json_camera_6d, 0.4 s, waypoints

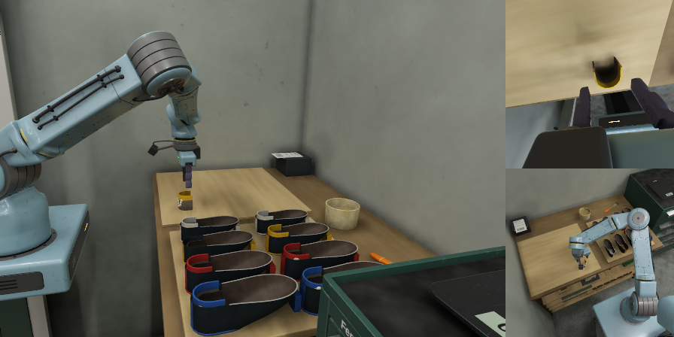R -202 27 1039, -3 96 27, 31 26 -91, 55. Camera 416, 3 -96 -28
{"arm": {"position": [-0.202, 0.027, 1.039], "rotation": [0.950, -0.059, 0.306, 0.310, 0.264, -0.913], "gripper": 0.055}}

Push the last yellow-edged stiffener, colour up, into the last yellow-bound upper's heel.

{"arm": {"position": [-0.200, 0.051, 1.044], "rotation": [0.950, -0.059, 0.306, 0.311, 0.265, -0.913], "gripper": 0.055}}
